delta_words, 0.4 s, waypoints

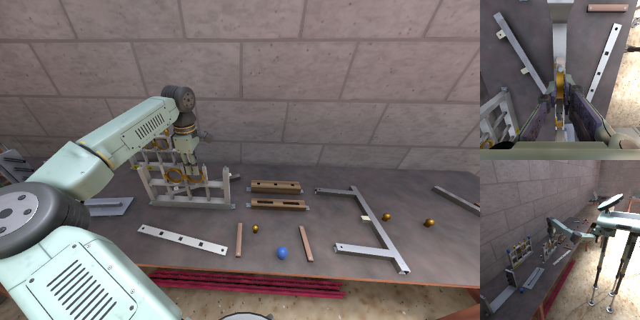R -171 358 464, 0 100 -1, -6 -1 -100, 11. Base. Head 4 35. Camera 558, 0 57 82, 100 0 0

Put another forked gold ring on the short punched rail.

R down 3 tipaway 0 open 15 B500500500
